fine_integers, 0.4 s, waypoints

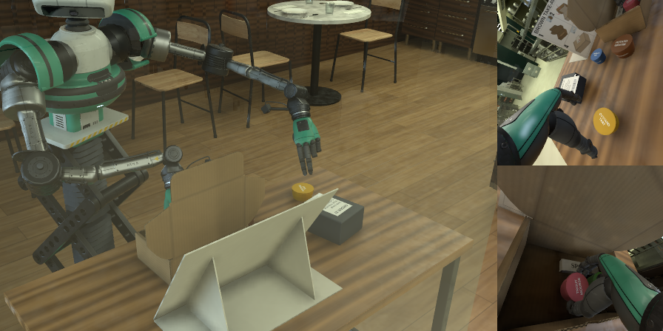R 513 -165 43, 1 0 -100, 70 -71 1, 58, tips 15 10 125, 23 83 125, 6 83 125, -10 41 65, -21 40 59. L 654 271 118, 17 11 -98, -53 85 0, 94, tips 15 8 124, 24 -102 125, 7 -101 125, -10 -40 66, -21 -39 59. Base. Camera 1285 -1187 888, -44 78 -44, 87 50 0
51274,-16512,4335,29025,11897,87,5826,1534,975,12454,2344,8290,12523,615,8313,12534,-1005,4074,6526,-2117,3987,5870,65418,27119,11838,-8119,28293,907,9437,1462,807,12424,2402,-10173,12545,659,-10088,12531,-983,-4023,6586,-2142,-3920,5918,0,0,0

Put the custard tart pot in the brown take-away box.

51261,-16523,4355,29026,11897,82,5821,1528,970,12454,2438,8227,12523,609,8254,12533,-1005,3974,6626,-2128,3884,5958,65423,26646,5871,-8117,28290,915,8996,1465,493,12450,2402,-9973,12545,659,-9888,12531,-985,-4028,6603,-2076,-3918,5864,-53,-63,-5
